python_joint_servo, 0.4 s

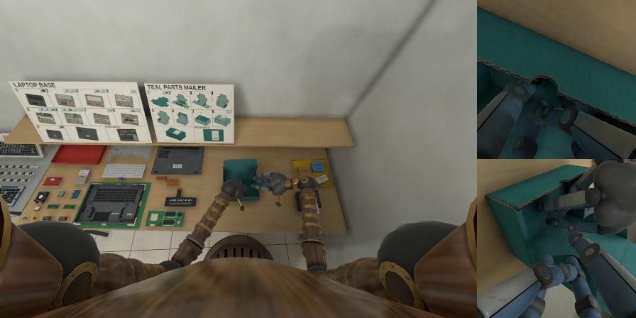R joints -8 -11 18 90 59 -77 -60, 493 -115 127, 25 77 -58, 69 28 67, 0, tips 0 26 160, 32 5 190, 0 33 190, -24 3 188. L joints -9 -9 -19 88 -6 -59 7, 490 6 29, 33 -13 -93, -87 35 -35, 0, tips 0 -27 161, 32 -5 189, -1 -35 190, -29 -4 189. Torso joints 661. Base. Head 0 60. Camera 95 -1 1109, 50 0 -87, 0 -100 0
right.servo_j([-0.144, -0.198, 0.311, 1.565, 1.029, -1.345, -1.044])
right.gripper.move(0.000)
right.move_thumb(0.000, 0.026, 0.160)
right.move_index(0.032, 0.005, 0.190)
right.move_middle(0.000, 0.033, 0.190)
right.move_ring(-0.024, 0.003, 0.188)
left.servo_j([-0.156, -0.154, -0.330, 1.529, -0.099, -1.024, 0.122])
left.gripper.move(0.000)
left.move_thumb(0.000, -0.027, 0.161)
left.move_index(0.032, -0.005, 0.189)
left.move_middle(-0.001, -0.035, 0.190)
left.move_ring(-0.029, -0.004, 0.189)
torso.move(0.661)
base.move(0.000, 0.000, 0.000)
head.move(0.001, 1.050)

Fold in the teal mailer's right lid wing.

right.servo_j([-0.117, -0.255, 0.218, 1.611, 1.071, -1.186, -0.697])
right.move_thumb(0.000, 0.027, 0.158)
right.move_middle(0.002, 0.029, 0.189)
right.move_ring(-0.032, 0.003, 0.190)
left.servo_j([-0.156, -0.142, -0.331, 1.490, -0.088, -1.008, 0.124])
left.move_thumb(0.000, -0.027, 0.160)
left.move_index(0.036, -0.004, 0.191)
left.move_middle(-0.001, -0.033, 0.190)
left.move_ring(-0.037, 0.001, 0.188)
torso.move(0.660)
head.move(-0.001, 1.049)
